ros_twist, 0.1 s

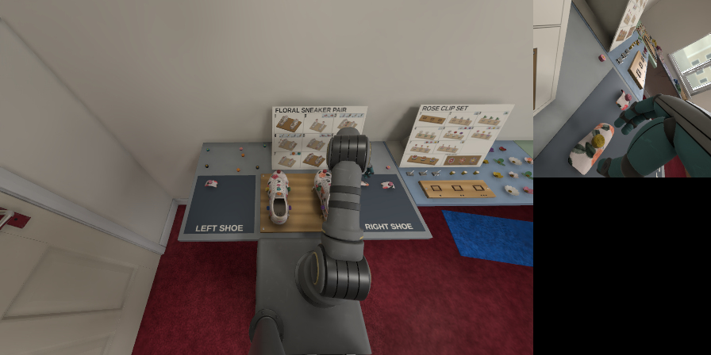R 478 -271 858, -20 -8 -98, -9 -99 9, 42, tips 12 12 104, 20 66 105, 6 67 105. Base. Head 0 56. Camera 11 158 1536, 56 0 -83, 0 -100 0

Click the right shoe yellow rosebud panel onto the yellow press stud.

twist: {linear: {x: 0.004, y: -0.020, z: -0.031}, angular: {x: 0.00, y: 0.00, z: -0.09}}
gripper: {position: 0.041}
thumb: {thumb_x: -0.001, thumb_y: 0.030, thumb_z: 0.000}
index: {index_x: 0.000, index_y: -0.025, index_z: 0.000}
middle: {middle_x: 0.000, middle_y: -0.025, middle_z: 0.000}
cmd_vel: {linear: {x: 0.000, y: 0.000}, angular: {z: 0.00}}
head: {pan: 0.00, tilt: 0.00}
